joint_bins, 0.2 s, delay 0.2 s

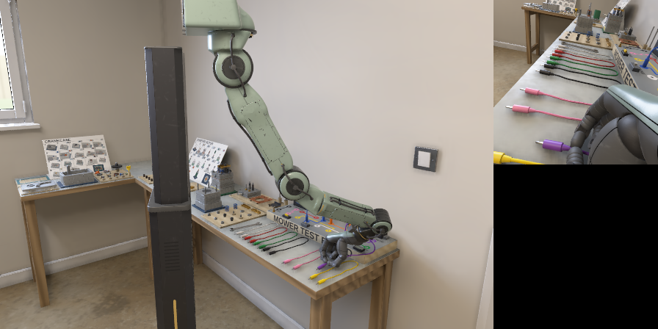R joints 5 22 49 27 -106 -104, 434 40 -2, -41 -12 -91, -27 96 0, 0, tips 23 45 130, 26 63 132, 8 52 89, -14 48 80. Torso joints 799. Base. Camera -58 -1091 671, 16 96 -23, 99 -16 0

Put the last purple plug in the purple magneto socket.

128 127 130 128 127 128 0 129 134 126 129 122 125 128 127 125 128 128 125 128 128 128 128
